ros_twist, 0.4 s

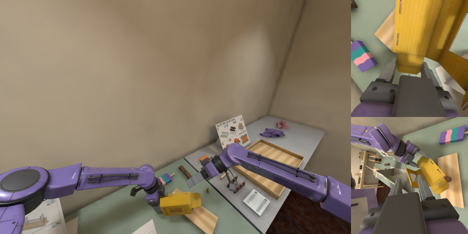R 494 -52 1140, -12 78 -61, 73 -35 -59, 44. L 511 88 962, 5 -28 -96, -100 2 -5, 65. Base. Camera 143 3 1586, 92 3 -39, 4 -100 0

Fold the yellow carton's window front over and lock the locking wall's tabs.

right_twist: {linear: {x: 0.024, y: -0.004, z: 0.012}, angular: {x: 0.18, y: 0.12, z: -0.02}}
right_gripper: {position: 0.044}
left_twist: {linear: {x: 0.042, y: -0.026, z: 0.040}, angular: {x: -0.34, y: 0.06, z: 0.24}}
left_gripper: {position: 0.060}
cmd_vel: {linear: {x: 0.000, y: 0.000}, angular: {z: 0.000}}
